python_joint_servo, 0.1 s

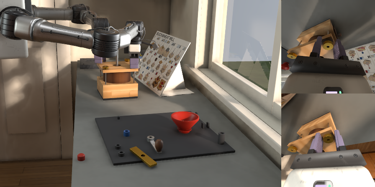R joints 80 36 -81 93 82 -94 74, 565 -174 164, 0 0 -100, -30 -95 0, 36. L joints 88 15 -93 105 87 -87 -128, 439 -26 164, 0 0 -100, 62 78 0, 36. Torso joints 354. Base. Camera -19 -1810 563, 34 89 -30, 94 -35 2
right.servo_j([1.391, 0.622, -1.406, 1.620, 1.428, -1.635, 1.291])
right.gripper.move(0.036)
left.servo_j([1.535, 0.256, -1.630, 1.832, 1.519, -1.513, -2.234])
left.gripper.move(0.036)
torso.move(0.354)
base.move(0.000, 0.000, 0.000)

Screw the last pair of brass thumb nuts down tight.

right.servo_j([1.394, 0.623, -1.410, 1.618, 1.430, -1.632, 1.097])
left.servo_j([1.530, 0.256, -1.625, 1.833, 1.515, -1.518, -2.051])
